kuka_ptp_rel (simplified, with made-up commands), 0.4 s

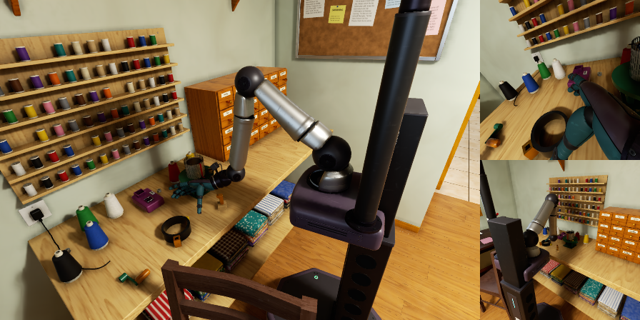R joints 1 53 8 117 -34 -56 65, 556 190 111, 20 82 -54, 98 -18 10, 96, tips -1 -24 115, 26 141 100, 4 124 122, -14 121 116, -35 117 92. Torso joints 717. Base. Camera -26 719 708, 44 -75 -49, -88 -47 -7

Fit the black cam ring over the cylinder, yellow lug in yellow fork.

PTP_REL {A1 -4.51, A2 6.82, A3 0.14, A4 -4.39, A5 5.81, A6 -1.83, A7 -3.07}
